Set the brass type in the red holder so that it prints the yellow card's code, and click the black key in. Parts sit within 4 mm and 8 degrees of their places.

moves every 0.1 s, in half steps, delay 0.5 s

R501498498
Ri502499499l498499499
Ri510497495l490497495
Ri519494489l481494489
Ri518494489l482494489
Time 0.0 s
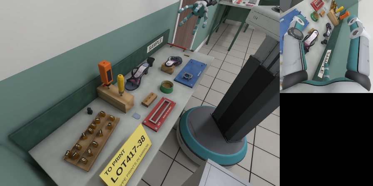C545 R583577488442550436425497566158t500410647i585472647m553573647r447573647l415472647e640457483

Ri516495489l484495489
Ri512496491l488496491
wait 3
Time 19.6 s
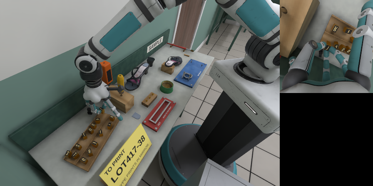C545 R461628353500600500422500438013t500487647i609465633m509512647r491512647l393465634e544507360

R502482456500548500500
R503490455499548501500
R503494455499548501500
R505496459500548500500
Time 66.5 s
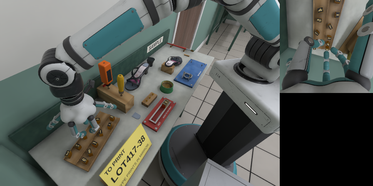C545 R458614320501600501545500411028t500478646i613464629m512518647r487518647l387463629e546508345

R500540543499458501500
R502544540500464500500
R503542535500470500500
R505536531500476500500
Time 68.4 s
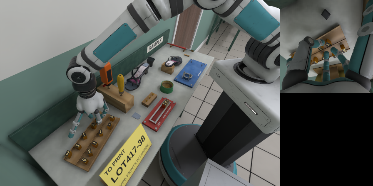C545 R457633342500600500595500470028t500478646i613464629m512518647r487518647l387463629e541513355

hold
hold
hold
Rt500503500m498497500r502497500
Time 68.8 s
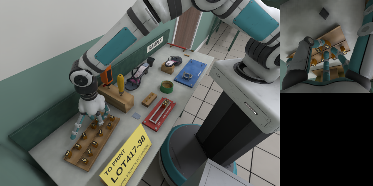C545 R458636343500600500595500470028t500478646i613464629m512518647r487518647l387463629e540514355

R501500501t500505500m497496500r503496500
Rm497496500r503496500
Rt500505500m497495500r503496500
Rt500501500m500499500r503496500
Rt500499500r503496500
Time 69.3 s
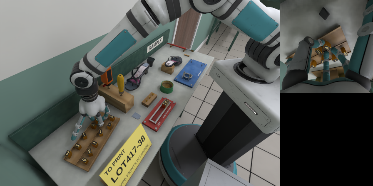C545 R458637343500600500595500470028t500478646i613464629m512518647r487518647l387463629e540515355

Rr503495500
Rr503495499
Rr504495499
Rt500503499i499500501m498497499r502498499
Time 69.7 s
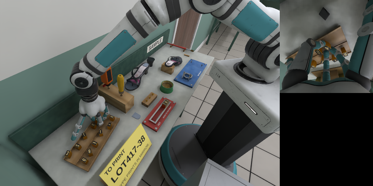C545 R458638343500600500595500470018t500482647i613464629m510514648r490514647l387463629e540515355

Rt500504498i496501503m498497498r501499498l503501503
Ri495501504l505502505
R501496501i495502504r501499499l506502505
R501494501t500503499i497501503m498497499l503501502
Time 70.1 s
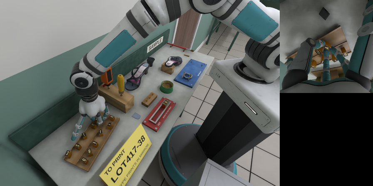C545 R458638343500600500595500470016t500481647i613464629m510514647r493509647l387463629e540515355

R501486501i497501502l501500501
R501476501i497501503l502501502
R504464498500502500500
R505452494l501500500
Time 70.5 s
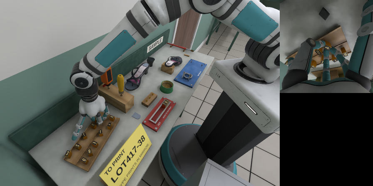C545 R458638343500600500595500470014t500482646i609464632m510514647r494508646l390464632e540515355

R509442487500506500500
R515438481500510500500l500500499
R521442473500512500500l501501501
R527450467501516499500
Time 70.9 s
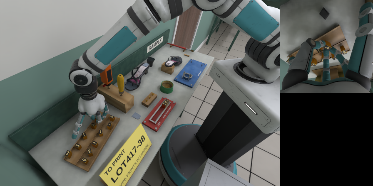C545 R458634343500600500595500470014t500482647i606466635m510514647r494508646l393465635e541513355

R533464466501518499500
R539476468500520500500
R547486472499520499500
R553492480499520499500
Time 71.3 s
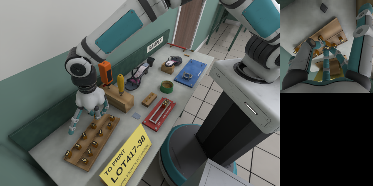C545 R460622339500600500593500464014t500482647i605466636m510514647r494508646l394466635e545506354

R560496492500522500500
R568498505500522500500
R574498513500520500500
R579498520500520500500
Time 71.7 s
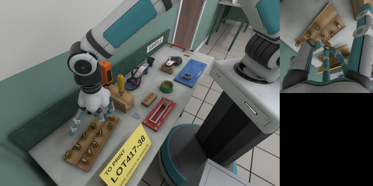C545 R468615331500600500587500451014t500482647i605466636m510514647r494508646l395466636e552499351

R584498526499522499500
R585498531499522499500
R588498536500520500500i500500499m497496498
R590502546501518499500
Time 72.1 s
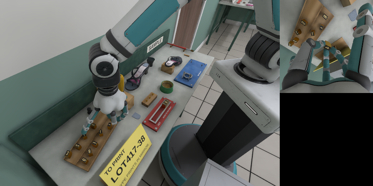C545 R482615330500600500578500437014t500482647i605466636m510514647r494508646l395466636e559491351

R590512556501516499500
R586524563500514500500
R579536565500510500500
R567546566500508497500
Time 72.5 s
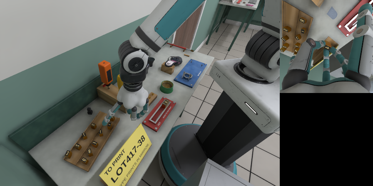C545 R500615335500600500567500425014t500482647i605466636m510514647r494508646l395466636e570483354

R553550561
R541548553
R532540542501500501500
R523528531
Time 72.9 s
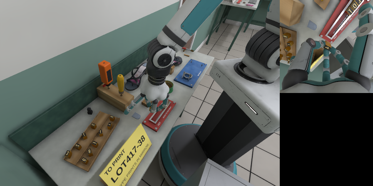C545 R520619348500600500557500418014t500482647i604466635m509514647r494508646l395466636e581476359

R514514520
R509506511
hold
hold
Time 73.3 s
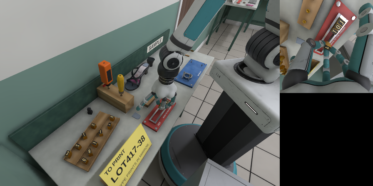C545 R531630360501600500555499416014t500482647i605466635m509514647r494508646l395466636e579477363

R501498501
hold
hold
R502498504503500497500
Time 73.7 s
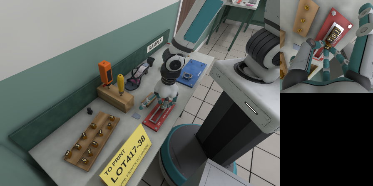C545 R533633364500600500555500417014t500482647i605466635m509514647r494508646l395466636e577478365

R502500504503500494500
R503500503503500494500
R503502503504502496500
R501504501503500497500
R501506501
R501510501
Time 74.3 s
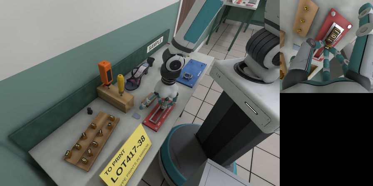C545 R534633364501600501555500416014t500482647i605466635m509514647r494508646l395466636e576478365

R501512501
R501510501
R503508503
R503506503
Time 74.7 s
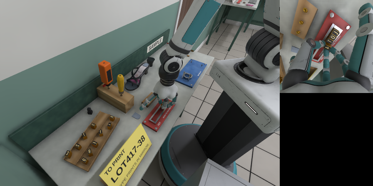C545 R534634364505600503555500416014t500482647i605466635m509514647r494508646l395466636e574479365

hold
hold
Rt500502499i500500501m499497498
Rt500501500i500500501m500499500r501500500
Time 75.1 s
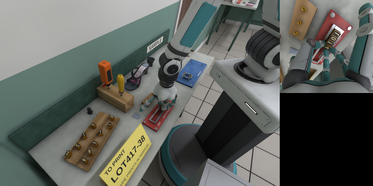C545 R534637364505600503555500416014t500482647i605466635m509514647r494508646l395466636e572481364

Rt500499500i499500500m500501500r500501500
Ri500500499m500501500r499501500
Rt500499500i500500499m501501500
Rt500499500m501501500r499501500
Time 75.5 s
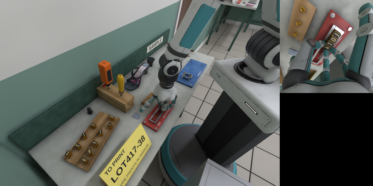C545 R534638364505600503555500416014t500482647i605466635m509514647r494508646l395466636e571481364

Rt500497500m502503500r498503500
Rt500495500i503499498m503504500r496506500l497499498
Ri504499497r495508500l495498496
Rt500499500i506498496m502501500l494498495
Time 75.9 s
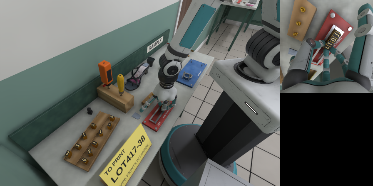C545 R534638364505600503555500416016t500481647i604466636m510515647r493509647l395466636e571481364

Rt500502500i505498496l495498496
R501496501i504499497
R501490501l498499498
R501482501
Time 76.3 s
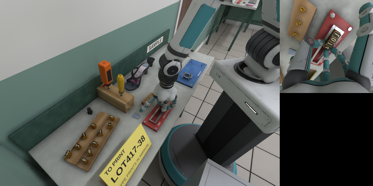C545 R534638364505600503555500416024t500477647i606466634m512518647r491512646l394466635e571481364

R501476501l498499498
R494476497
R483482492
R466492483
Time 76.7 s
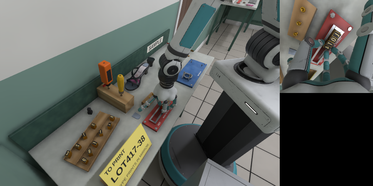C545 R534637364505600503555500416028t500478647i612464630m513518647r488517646l389464631e571481364

R451498477
R434498468499502501500
R420498461500504503500
R414500458500508503500
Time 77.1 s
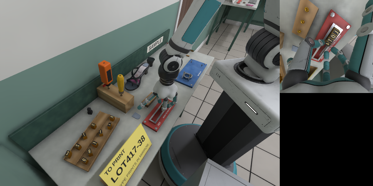C545 R533632364505600503555500416028t500478647i613464629m513518647r488517646l388463630e575479364

R413500457500512503500
R411498455499520504500
R411498455497528503500
R410498457497534503500
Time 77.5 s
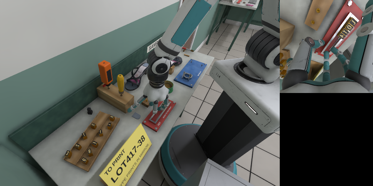C545 R520632358504600503554500416028t500478647i613464629m513518647r488517646l387463629e571481362

R410498457499536504500
R413498457499536504500
R414498458497536503500
R420498461497530503500
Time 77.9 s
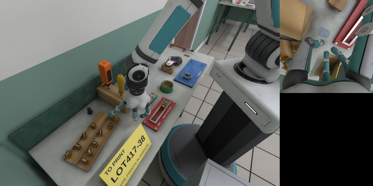C545 R500632347503600503543501410028t500478647i613464629m513518647r488517646l387463629e562488357

R429498466497522503500
R446498473499514501500
R464498484499508501500
R481498491
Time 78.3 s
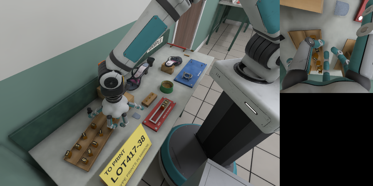C545 R480632337502600501516501401028t500478647i613464629m513518647r488517646l387463629e552498353

R491498498500502503500
R497498500
hold
hold
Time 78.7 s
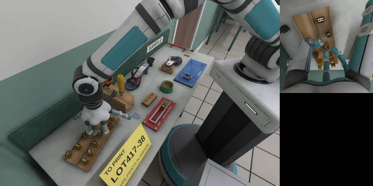C545 R465632330501600500501500400028t500478647i613464629m513518647r488517646l387463629e545508349

hold
R503500500
R504504498500502500500
R504510496500504500500
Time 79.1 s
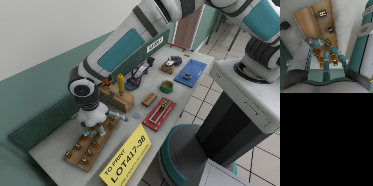C545 R463632329500600500500500400028t500478647i613464629m513518647r488517646l387463629e544510349

R503516497
R503518500
R503516503
R501510501
R501506501
hold
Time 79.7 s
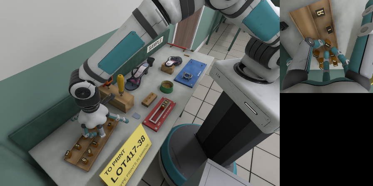C545 R463634328500600500498500400028t500478647i613464629m513518647r488517646l387463629e543511348

hold
hold
Rt500504499m497496499r502497500
Rt500506499m496495499r503496500
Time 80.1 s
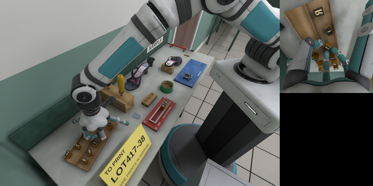C545 R463637328500600500498500400028t500478647i613464629m513518647r488517646l387463629e542513348

Rt500505500
Rt500504500m497496500r503496500
Rt500499500m500500499r503496500
R500498503r503496500
Rr503496500
Rr503496500
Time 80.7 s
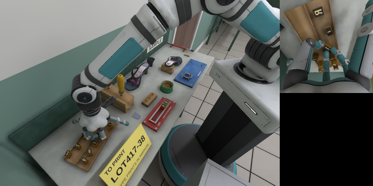C545 R463638328500600500498500400020t500482646i613464629m511515647r489515647l387463629e542513348

Rm500500501r503495500
Rm501501501r504494501
Rt500501499r504494501
Rt500503499i498500502m499498499r502498497l502501501
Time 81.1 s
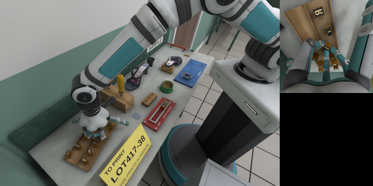C545 R463638328500600500498500400017t500482647i613464629m511515646r492511647l387463629e542513348

R501496501t500503499i495501504l503501503
R501492501t500503499r500500497l503501503
R503480503t500503499m498498499r499501500l501500501
R509464505i497501503
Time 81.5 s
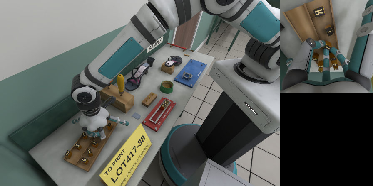C545 R463638328500600500498500400015t500481647i613464629m511516647r495506649l387463629e542513348

R520456510500496500500i497501502m498497499l501500501
R534454517499492499500r501500499
R550462526499488499500i499500500r501499499
R566478535500484500500i500500501
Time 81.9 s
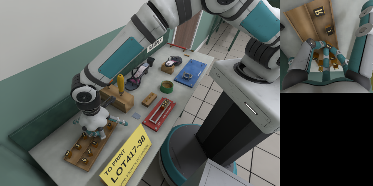C545 R463637328500600500498500400011t500483646i608465633m511515647r497504646l391464633e542513348

R580490539500480500500
R589494545500476500500
R592496547500476500500i500501500
R593498546501478499500i502500498
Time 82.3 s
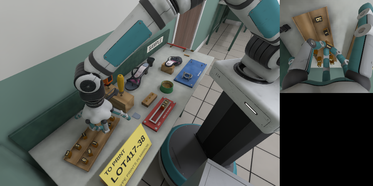C545 R469628330500600500502500400011t500484646i604466636m510515647r496505646l391464633e547505349

R592498544501476499500
R592498544500476497500i499500500
R592500547499478499500
R592502547500478500500
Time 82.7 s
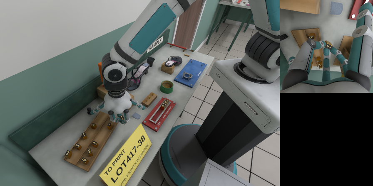C545 R487626339499600500518500402011t500484646i605466636m510515647r497504645l392464633e557493354

R587506543501478499500
R579516538501480499500
R566526532500484500500
R548528524500488500500
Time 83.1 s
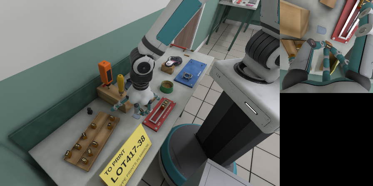C545 R507626349500600500536500407011t500484646i605466635m510515647r497504645l392464633e568484358

R531522517501492499500
R516512509
R507504504500498500500
hold
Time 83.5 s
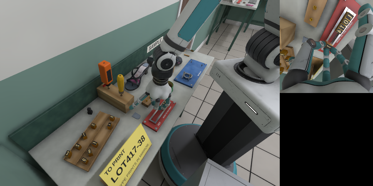C545 R525629358500600500550500414011t500484646i604466636m510515647r497504645l392464633e576478362

R501498501m499496498
hold
hold
hold
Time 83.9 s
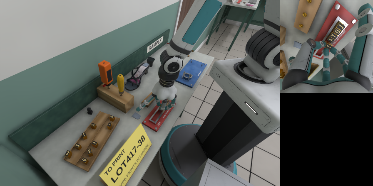C545 R531633361500600500555500416011t500484646i604466636m510515647r497504645l392464633e575479364

R501498501503500497500
R501500501505500494500
R500500500511502491500
R500500500516502488500
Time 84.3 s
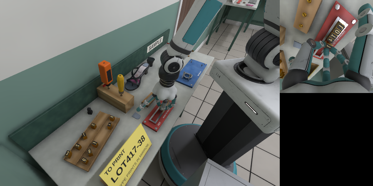C545 R531633361500600500555500417011t500484646i604466636m511515647r497504645l392464633e575479364

R499500501512500489500
R499502501508500494500
R501504501
R503506500
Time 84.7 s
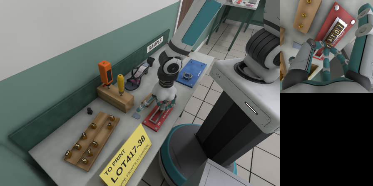C545 R531633361503600503555501416011t500484646i604466636m511515647r497504645l392464633e575479363

R501510501
R501512501
R501510501
R501508501
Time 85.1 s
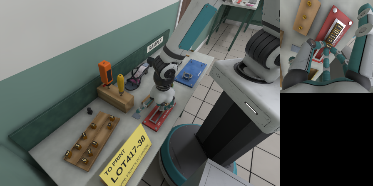C545 R531634361510599512554505416011t500484646i604466636m511515647r497504645l392464633e571481360

R502504504
hold
R503500503
hold
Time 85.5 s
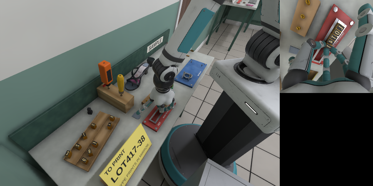C545 R531637361510599512554505416011t500484646i604466636m511515647r497504645l392464633e569483360

hold
Rt500502499m499498499
Rt500501500m500499500
Rt500499500m500501500
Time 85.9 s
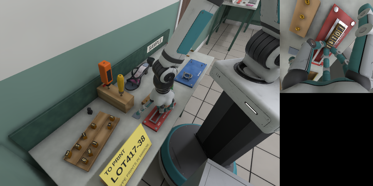C545 R531638361510599512554505416011t500484646i604466636m511515647r497504645l392464633e568483360

Rm501501500r499501500
Rt500499500
Rt500499500m501501500r499502500
Rt500497500m502503500r498503500
Rt500494500i503499498m504506500r495508501l499500499
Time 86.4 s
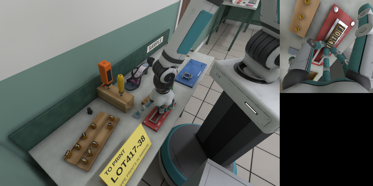C545 R531638361510599512554505416011t500483646i604466636m511515647r497504645l392464633e568483360

Rt500495500i506498496m503504500r493510501l497499497
Rt500498500i506498495m502502500r493510501l496499497
Ri505498496m500499500r495507501
Rm499498500
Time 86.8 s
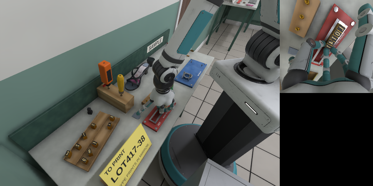C545 R531638361510599512554505416013t500482647i604466636m511516647r496505645l392464633e568483360

R501498501i504499496r497505501l498499498
R501494501i502499498r497505502
R501488501i502500498r497505502l499500499
R499472499i502499498r499502501
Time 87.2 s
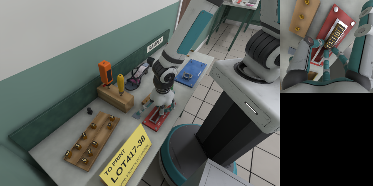C545 R531638361510599512554505416027t500477647i610464632m514520647r490514646l391464633e568484360

R491454498r500499500
R478442491500502500500
R461438484499504501500i501500499
R439448475497504503500r501499500
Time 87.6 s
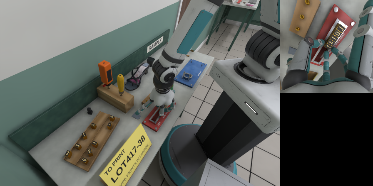C545 R531637361510599512554505416029t500477647i611464631m514519647r487518646l388463630e568483360

R422462470497504503500
R413480465496506502500i502499498
R406492461495508503500
R404498460496508504500i502499498
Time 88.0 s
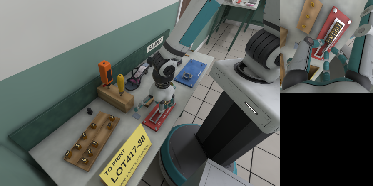C545 R529628360510599512554505416030t500477647i612463630m513518647r486519647l388464629e575479360

R406498461496506504500
R406498461496506504500
R406498461497506506500
R404500460495506506500
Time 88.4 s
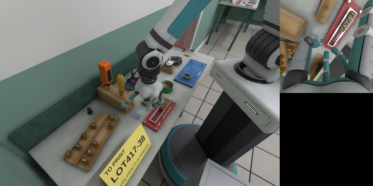C545 R512620353508599509551504414029t500477647i611464631m513518647r487518647l388464629e573481359

R404500460495506506500
R404502463496506504500
R407510463496508504500
R413526465495506506500
